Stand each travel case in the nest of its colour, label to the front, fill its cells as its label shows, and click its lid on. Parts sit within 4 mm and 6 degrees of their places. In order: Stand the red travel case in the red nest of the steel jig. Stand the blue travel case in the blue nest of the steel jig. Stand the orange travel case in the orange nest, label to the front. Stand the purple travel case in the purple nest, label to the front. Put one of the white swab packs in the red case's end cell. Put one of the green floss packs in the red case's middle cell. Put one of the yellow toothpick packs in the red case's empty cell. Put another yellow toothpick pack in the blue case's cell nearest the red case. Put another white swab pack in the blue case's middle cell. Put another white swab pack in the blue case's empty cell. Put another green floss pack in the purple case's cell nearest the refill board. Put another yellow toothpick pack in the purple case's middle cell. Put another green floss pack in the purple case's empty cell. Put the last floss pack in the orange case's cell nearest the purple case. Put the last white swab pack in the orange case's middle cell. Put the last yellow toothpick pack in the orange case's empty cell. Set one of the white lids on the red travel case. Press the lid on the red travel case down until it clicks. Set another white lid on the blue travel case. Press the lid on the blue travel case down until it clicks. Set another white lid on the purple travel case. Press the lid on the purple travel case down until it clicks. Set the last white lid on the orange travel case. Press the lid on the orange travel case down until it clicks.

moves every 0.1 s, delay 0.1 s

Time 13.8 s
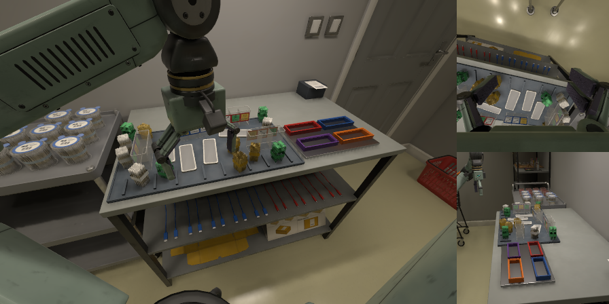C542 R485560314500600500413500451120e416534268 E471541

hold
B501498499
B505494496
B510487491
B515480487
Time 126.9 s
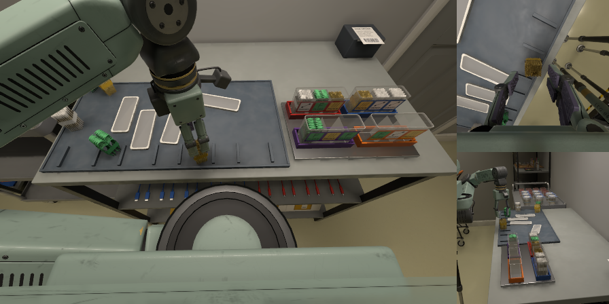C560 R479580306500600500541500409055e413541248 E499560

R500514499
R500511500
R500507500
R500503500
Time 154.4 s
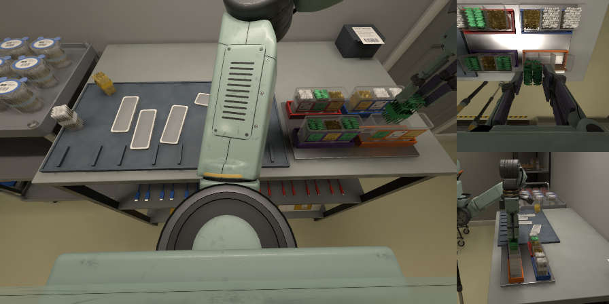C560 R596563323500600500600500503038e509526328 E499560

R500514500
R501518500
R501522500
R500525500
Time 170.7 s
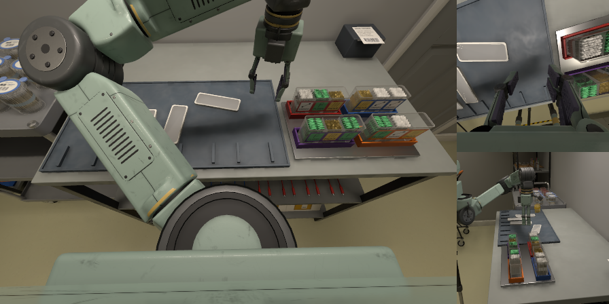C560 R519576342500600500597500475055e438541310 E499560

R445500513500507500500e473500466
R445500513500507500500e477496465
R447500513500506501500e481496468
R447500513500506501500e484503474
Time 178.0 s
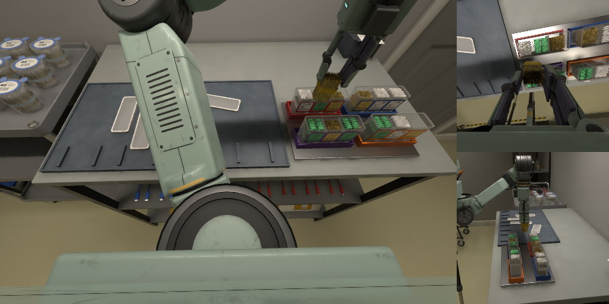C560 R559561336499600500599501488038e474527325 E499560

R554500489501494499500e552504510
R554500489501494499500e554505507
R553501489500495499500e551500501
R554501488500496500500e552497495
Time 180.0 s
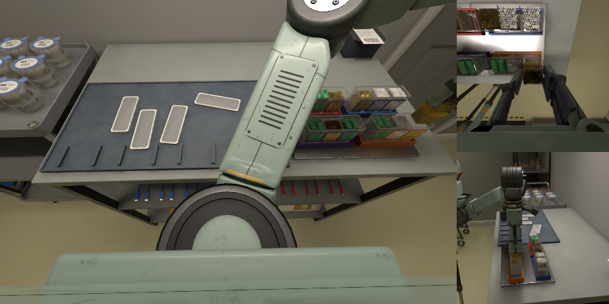C561 R618568324500600500600500503038e530530324 E499560

R500522500
R500522499
R499517499
R499510500
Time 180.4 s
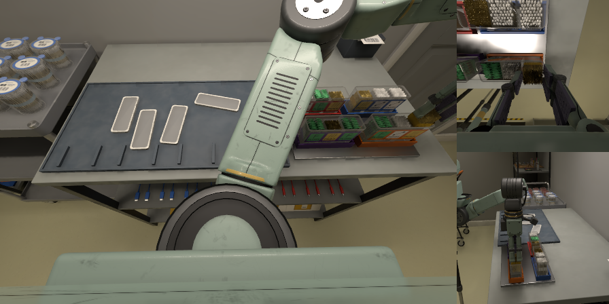C561 R618577324500600500600500503038e529534326 E499560

R500504500
hold
hold
hold
R500501500500500500511
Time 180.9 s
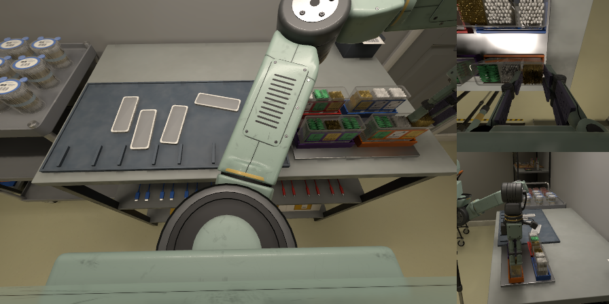C560 R618580324500600500600500503038e529535327 E499560

hold
hold
hold
R499499500
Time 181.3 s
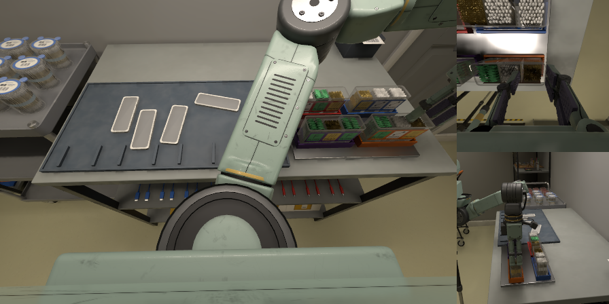C561 R618580324500600500600500503049e529535327 E499560

R492496502
R482494505500502500519
R467494509500506500500
R455495512500510500500
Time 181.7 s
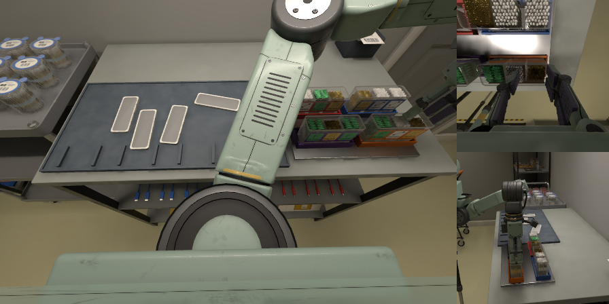C560 R614579325500600500600500502049e525534328 E499560

R449496514500516500500
R447497515500522501500
R446498515500525501500e451511509
R446499514499526501500
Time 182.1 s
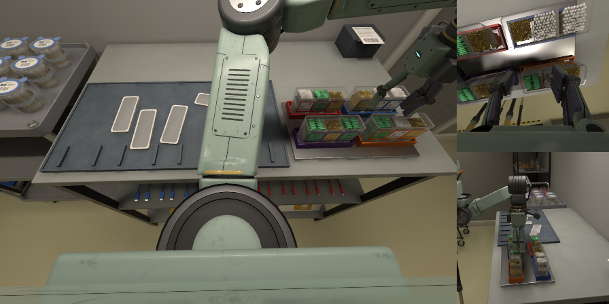C561 R593577330501600501598500480068e505534332 E499560

R447500514499526501500
R446500515500526501500
R447499515500525501500e451509494
R448500514499525501500e452504489
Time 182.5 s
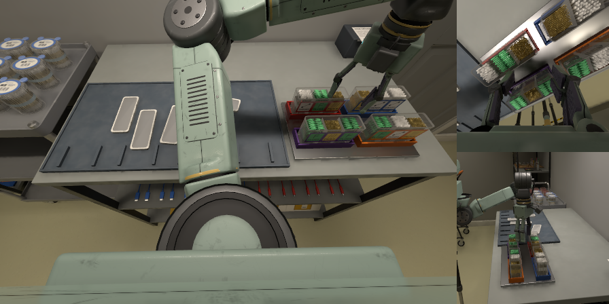C561 R570577336501600501583500444068e483541334 E499560

R446500515499526501500e450500484
R446500514500526501500e452502482
R446501514500526501500e454500478
R447502515500526501500e456500475
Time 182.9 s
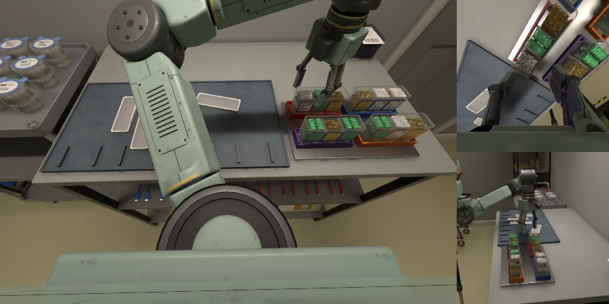C561 R547577342501600500556500417068e461542327 E499560

R447502515500526501500e459497472
R448504514500526500500e463503474
R447506514500526500500e465503472
R447508514500525501500e468500470
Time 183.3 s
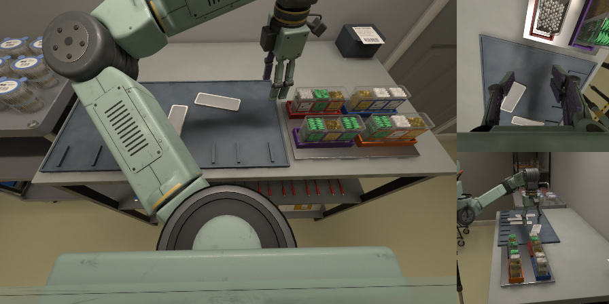C560 R524578348501600500520500402068e443542316 E499560

R447510514500524501500e471502470
R451513514500521501500e475503472
R454520513500515500500e478504474
R459525511500509501500e481509479
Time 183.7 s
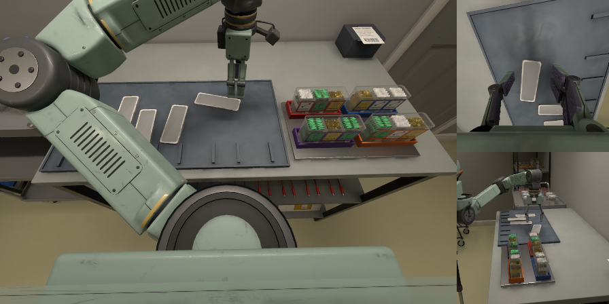C560 R501582354500600500486500401068e430544303 E499560

R473526507
R488521503
R497512501500500500500
R500503500
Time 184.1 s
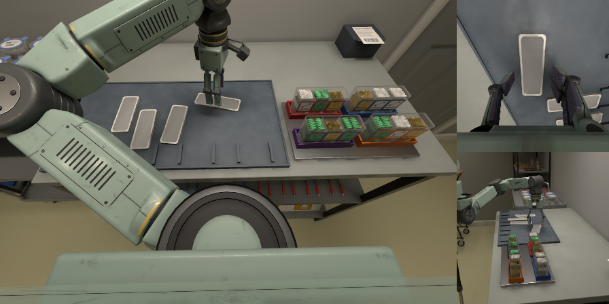C561 R489593357500600500478500403068e424548296 E499560

hold
hold
R500506501
R501512501
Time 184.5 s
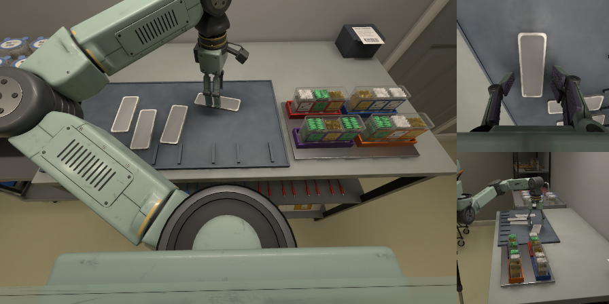C561 R489594357500600500478500403068e424549296 E499560

R501514501
R500512500
R500510500
R500507500
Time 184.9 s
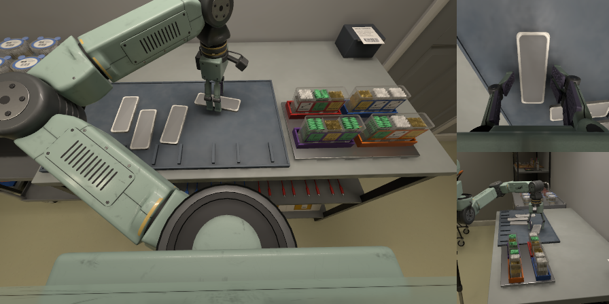C560 R489599357500600500478500403068e423552297 E499560

R500503500
hold
R500500500500500500480
hold
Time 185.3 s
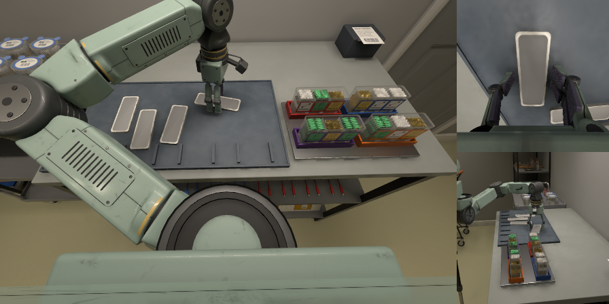C560 R489600357500600500478500403068e423552297 E499560

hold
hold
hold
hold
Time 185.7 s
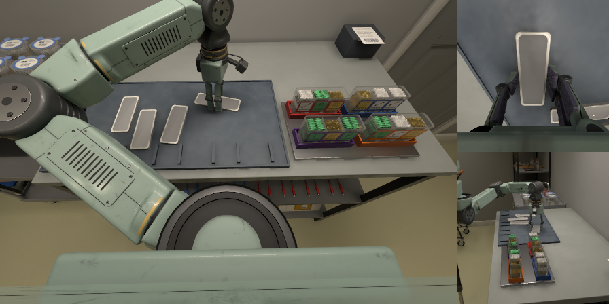C560 R489600357500600500478500403051e423552297 E499560

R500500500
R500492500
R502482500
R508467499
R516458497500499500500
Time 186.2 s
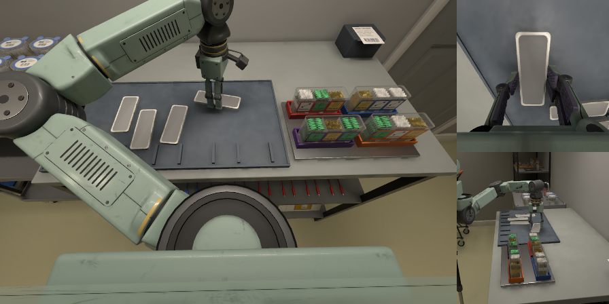C561 R489596357500600500478500403051e424550297 E499560

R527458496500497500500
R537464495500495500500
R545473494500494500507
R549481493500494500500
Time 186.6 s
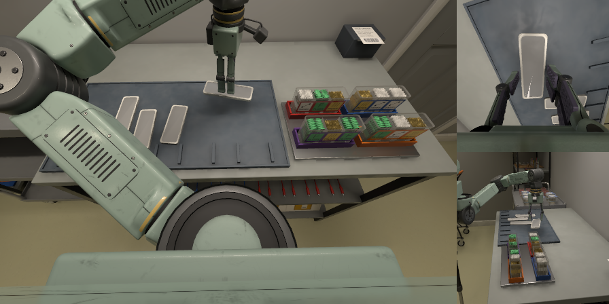C560 R500579356500600500482500402050e431540302 E499560

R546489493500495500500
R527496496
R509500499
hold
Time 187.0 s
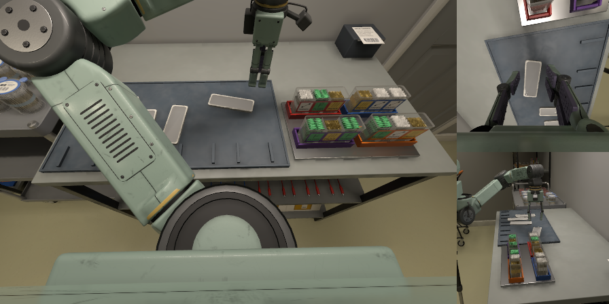C561 R518574353499600500488500401049e442533309 E499560

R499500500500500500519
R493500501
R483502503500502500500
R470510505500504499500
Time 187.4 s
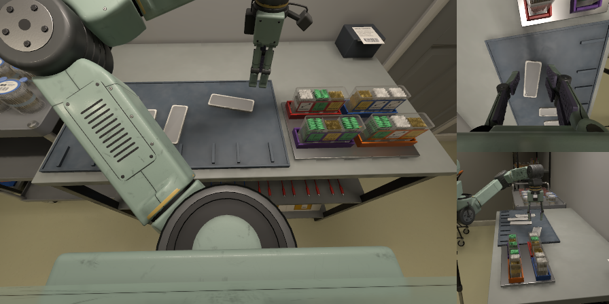C561 R517574354499600500489500401052e441533309 E499560

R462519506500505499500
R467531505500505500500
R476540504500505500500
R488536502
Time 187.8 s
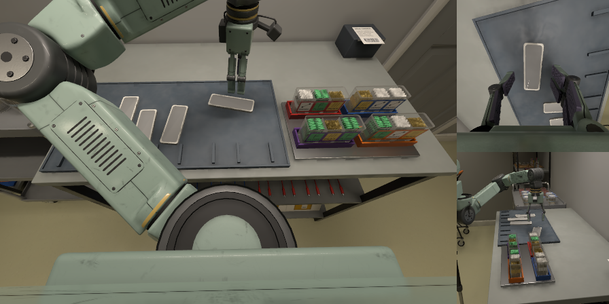C560 R503582356500600500482500402068e432541303 E499560

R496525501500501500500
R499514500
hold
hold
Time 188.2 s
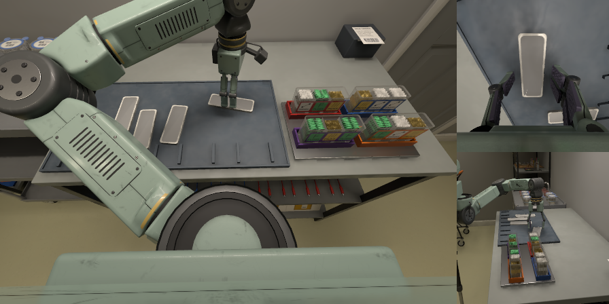C561 R500593356501600500479500402068e429547302 E499560

hold
R500505500
R499511500
R499514500
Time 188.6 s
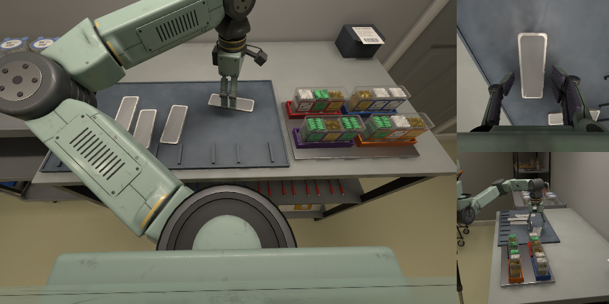C560 R500595356500600500479500402068e428548302 E499560

R500513500
R500510501500500501500
R500506501
hold
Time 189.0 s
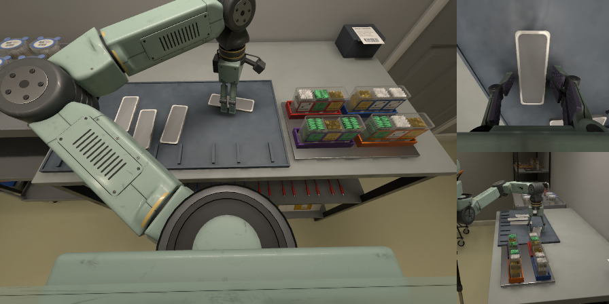C561 R500600356500600500479500402068e428550303 E499560

hold
R500500499500500500481
hold
R500500500
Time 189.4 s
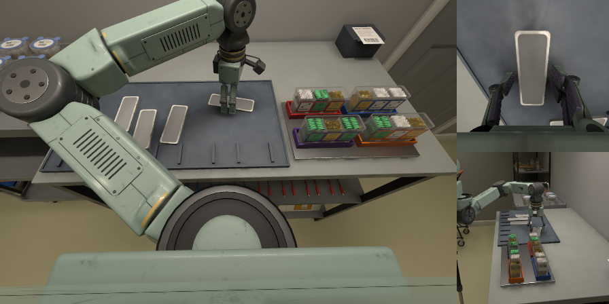C561 R500600356500600500479500402065e428550303 E499560

hold
hold
hold
R500500500
R501492500
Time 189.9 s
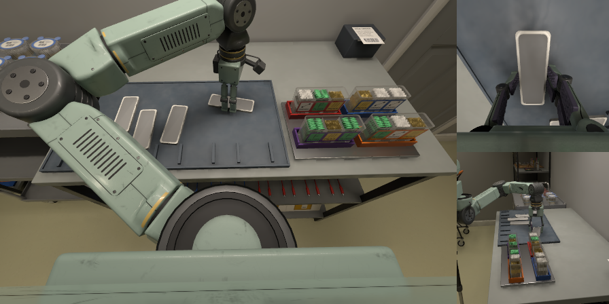C560 R500600356500600500479500402051e428550303 E499560

R502481500
R508466499
R515456498500499500500
R526456496500497500500
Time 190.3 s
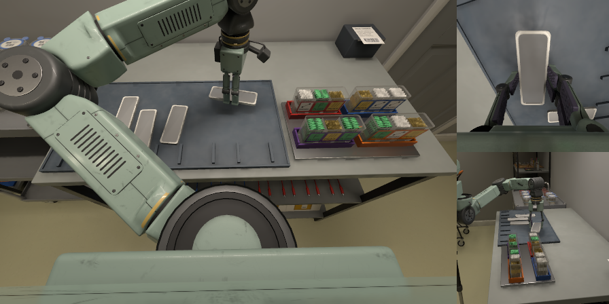C561 R502590356500600500479500402051e430546303 E499560

R536461495500494500500
R545472493500493500500
R550482492500494500500
R553490492500494500500
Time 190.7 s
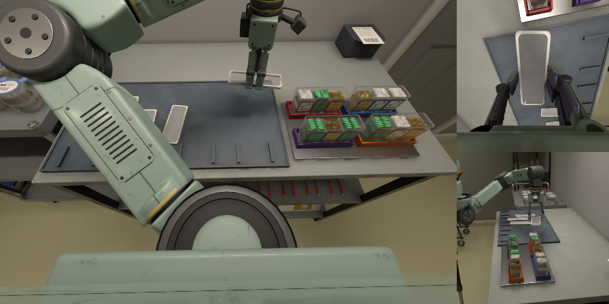C560 R519575354500600500488500401051e440535309 E499560

R553497492500493500500e537498527
R554500492500493499500e538503527
R555501492500494499500e541500523
R553502492500494500500e543506524
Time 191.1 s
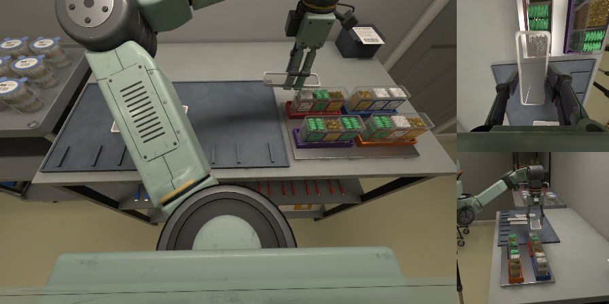C561 R542573350499600500498500400051e457531320 E499560

R550503492500495499500e541507521
R539505494500497499500e532503513
R525504496
R511503498
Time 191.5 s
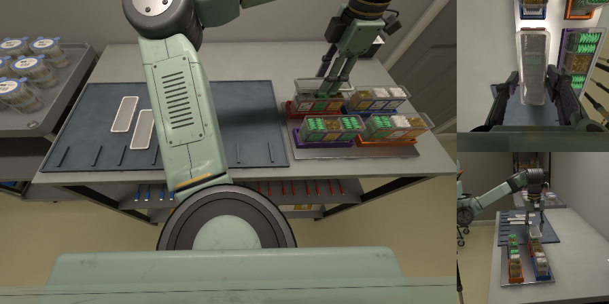C561 R561575347499600499504499400051e474533328 E499560

hold
hold
hold
R499503501
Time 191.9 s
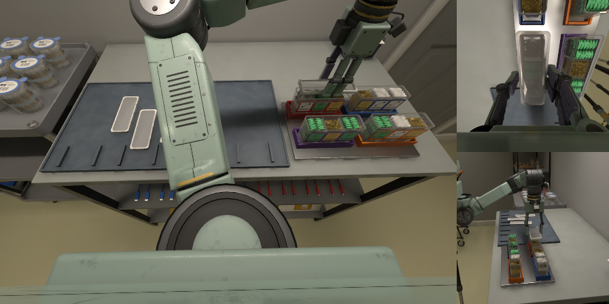C561 R563575347500600500504500400051e477533329 E499560

R499507501
R499510501
R499511500
R500509500
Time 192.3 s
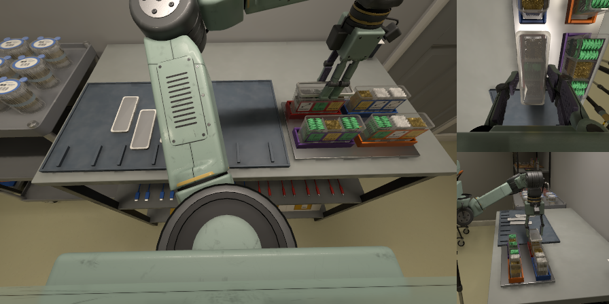C561 R562578348500600500503500400051e476534329 E499560

R500507500
R500504500
hold
hold
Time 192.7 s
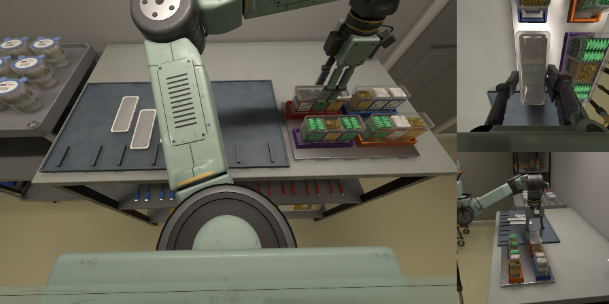C560 R562581347500600500503500400051e475535330 E499560

R500500500500500500509
hold
hold
hold
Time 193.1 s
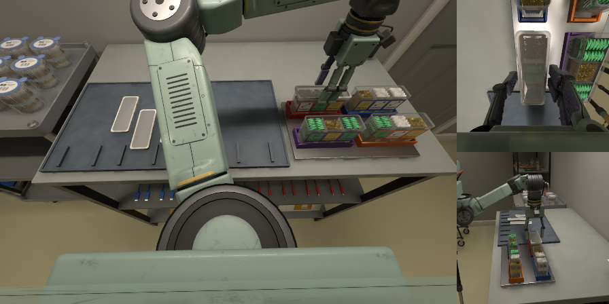C561 R562581347500600500503500400061e475535330 E499560

R500499500
R500496500
R500494500
R500493500
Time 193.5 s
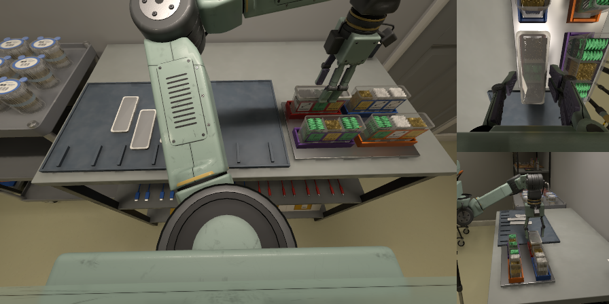C561 R562580347500600500503500400060e475535330 E499560

R500495500
hold
hold
R500500500500500500478
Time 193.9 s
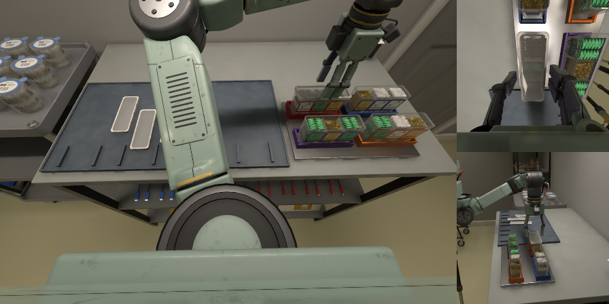C561 R562578347500600500503500400060e476534329 E499560

hold
hold
hold
hold
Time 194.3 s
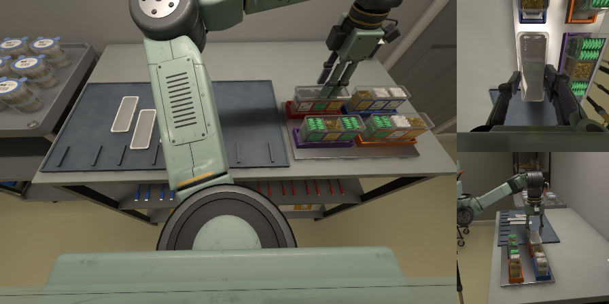C561 R562578347500600500503500400041e476534329 E499560

hold
R500501500
R500503500
R501506500
R501508500
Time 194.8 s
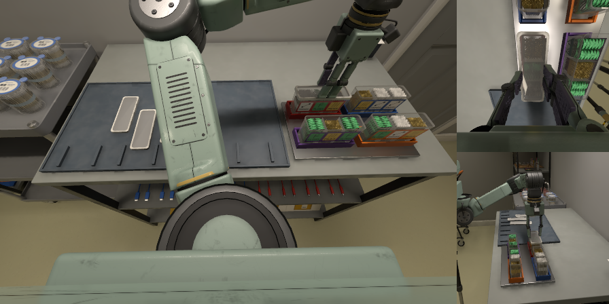C560 R562579347500600500503500400038e476534329 E499560

R500510500
R500513500
R500514500
R500515501
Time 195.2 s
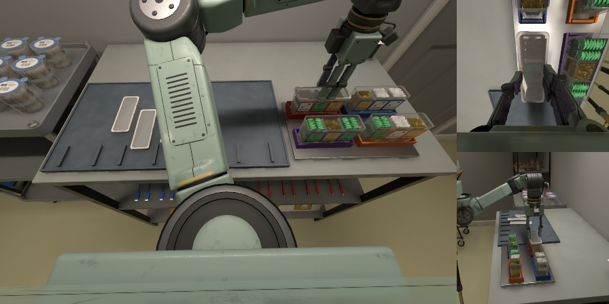C560 R563579348500600500503500400039e476535330 E499560

hold
hold
R500505501500500500529
R497496500500499500500
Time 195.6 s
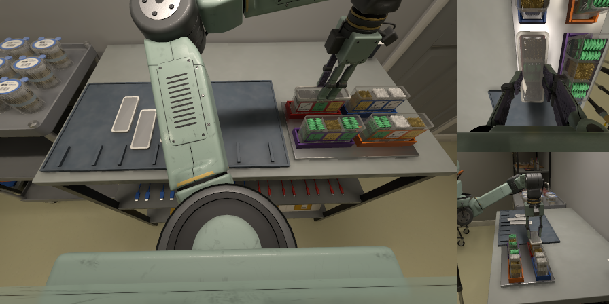C560 R563579348500600500503500400039e476535330 E499560

R478492498500496500500
R458489495500492500500
R450492494500487500500
R453496495500483500500
